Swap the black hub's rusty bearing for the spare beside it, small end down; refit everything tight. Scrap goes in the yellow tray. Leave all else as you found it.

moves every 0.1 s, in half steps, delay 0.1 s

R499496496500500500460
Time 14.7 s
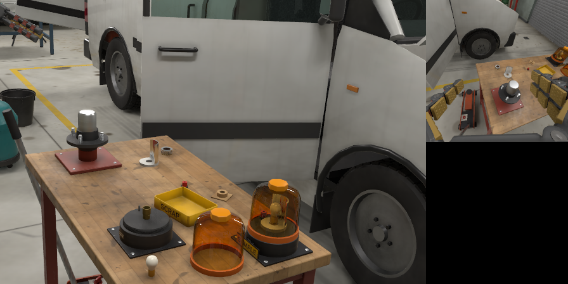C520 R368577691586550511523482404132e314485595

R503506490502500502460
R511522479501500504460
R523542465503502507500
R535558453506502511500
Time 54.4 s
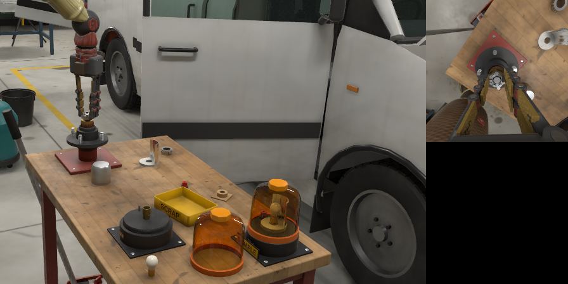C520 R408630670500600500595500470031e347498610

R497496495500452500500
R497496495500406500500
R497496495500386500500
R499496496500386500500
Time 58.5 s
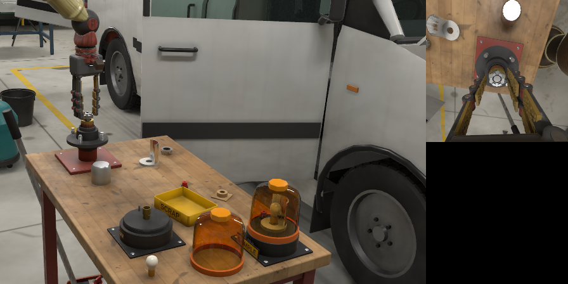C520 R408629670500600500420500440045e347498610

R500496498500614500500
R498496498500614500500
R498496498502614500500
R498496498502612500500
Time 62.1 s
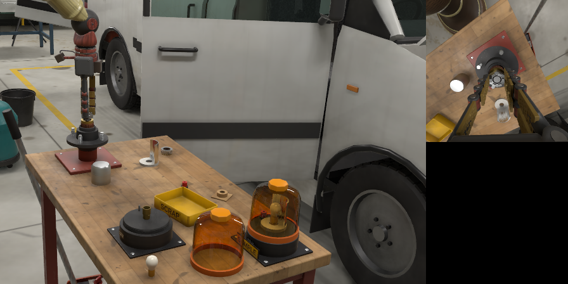C520 R408629670500600500487500599031e347498610

R500496500500386498500
R500496500500386500500
R500496500498386498500
R498496500498388498500
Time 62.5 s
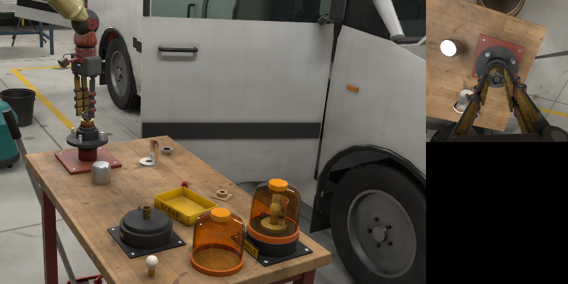C520 R408629669499600500418499557031e347498610

R498496500500388498500
R498496500500386498500
R498496500500386498500
R498496500500386498500
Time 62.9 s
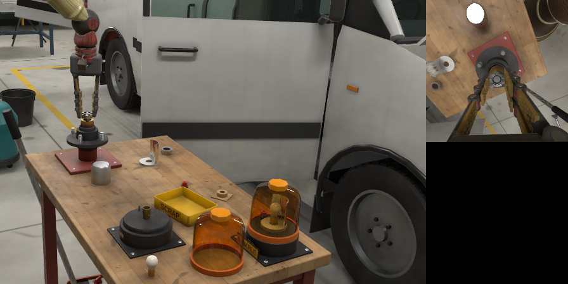C520 R408629669500600500402500478031e347498610

R498496500500386498500
R498496500500386498500
R498496500500386498500
R496496499500390498514
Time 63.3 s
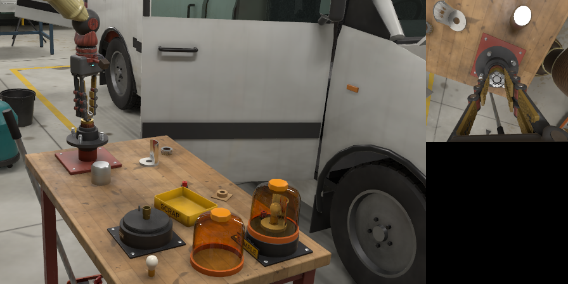C520 R408629670499600500451500413031e347498610

R496496499500406498500
R496496499500430498500
R498496498500460498500
R499498496
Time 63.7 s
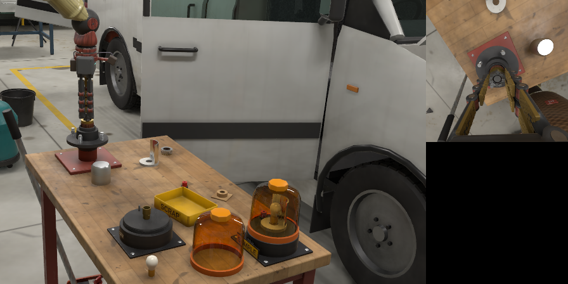C520 R408629670500600500516500401038e346498610

hold
hold
hold
R498496498
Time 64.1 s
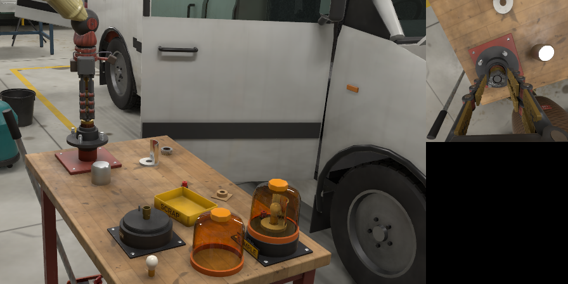C520 R408629670500600500522500403045e346498610

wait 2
R498496498500546500500
R498496498502592500500
R498496498502612500500
R499496496502610500475
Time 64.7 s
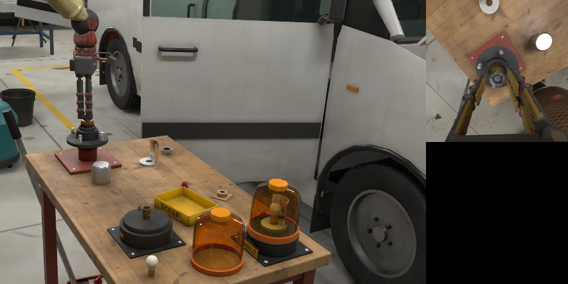C520 R408629670500600500490500400045e346498610

R498496498500592500500
R498498498500568500500
R498498498500536500500
hold
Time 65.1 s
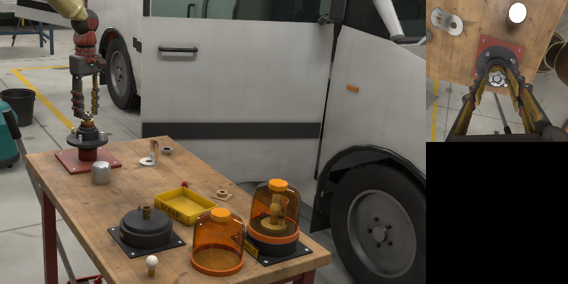C520 R408629670500600500431500428045e346498610

hold
hold
hold
hold
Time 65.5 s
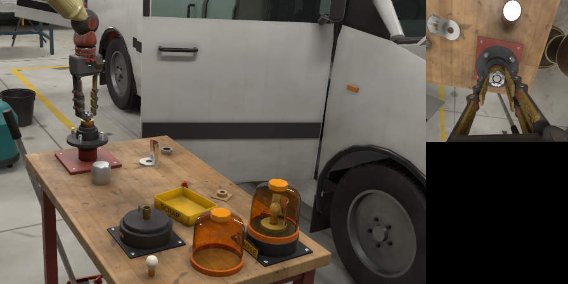C520 R408629670500600500427500432034e346498610

R500496498500470500500
R498494498500440500500
R498494498500428500500
R498494498500430500500
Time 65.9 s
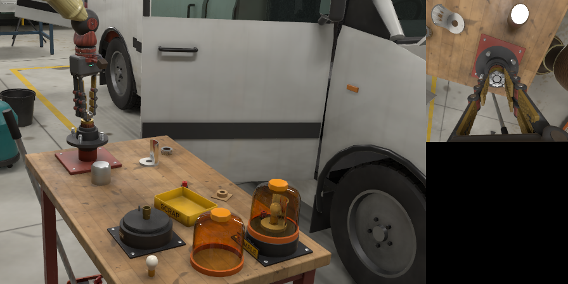C520 R408629670500600500443500418031e346498610

R498494498500438500500
R498496498500450500500
R498492498500470500500
R498490498
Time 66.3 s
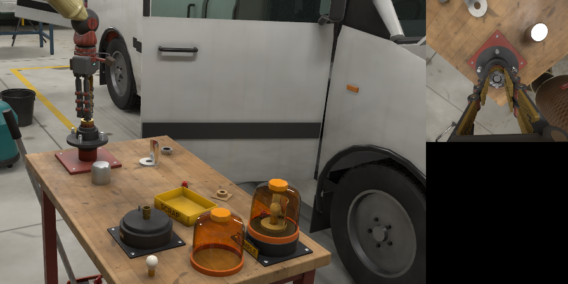C520 R408629670500600500485500401031e346498610

R498490498
hold
hold
hold
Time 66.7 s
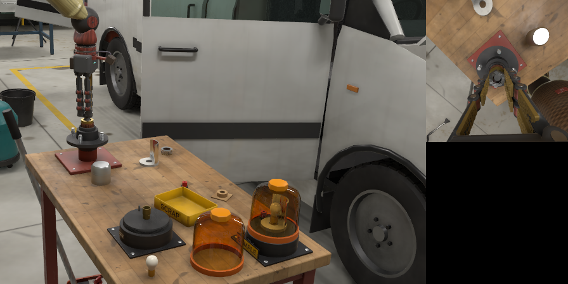C520 R408628670500600500489500401031e346497609

R498482498
R500468500
R511464510
R525476522500498500500
R543502539500494500500
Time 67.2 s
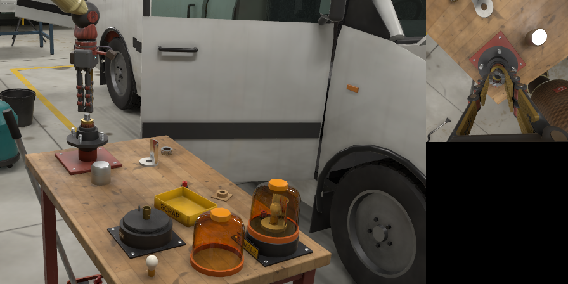C520 R409623671500600500489500401031e345496608

R557524553500492500500
R560544557500492500500
R557554555502492498500
R550566548502492498500
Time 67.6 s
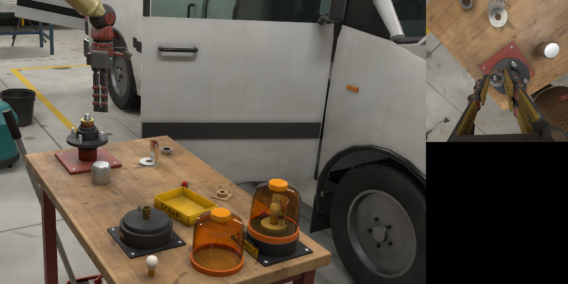C520 R420628681499600499494499400031e356503619

R544572541503490496500
R537580534502490498500
R528586528502492498500
R519586519502494498500
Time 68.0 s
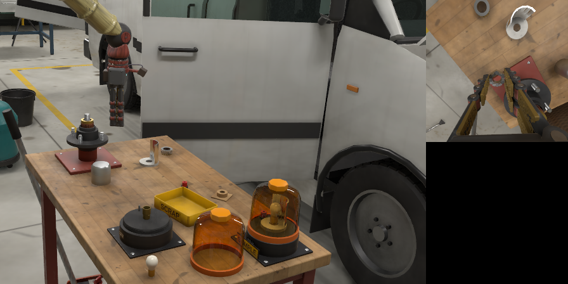C520 R430644691499600499501499400031e367516630

R511578510502494498500
R506562503
R500546498502498498500
R498534498
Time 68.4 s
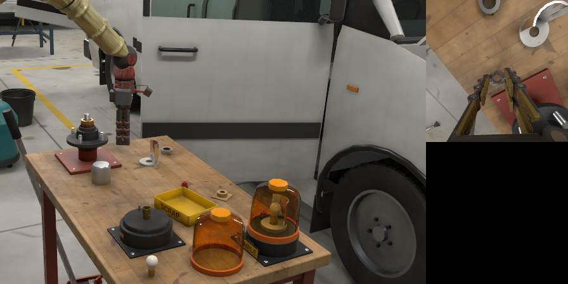C520 R433661694499600500505500400031e373526636

R498526498500500498517
R498516498
R498504498
hold
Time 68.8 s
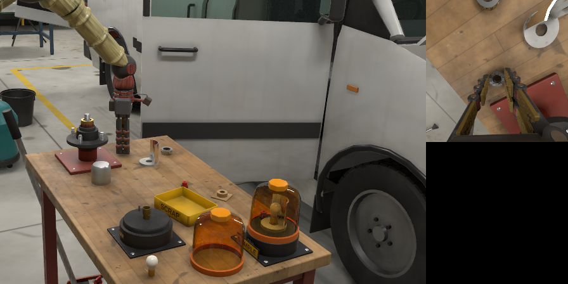C520 R433668694500600500505500400031e375530638

hold
hold
hold
hold
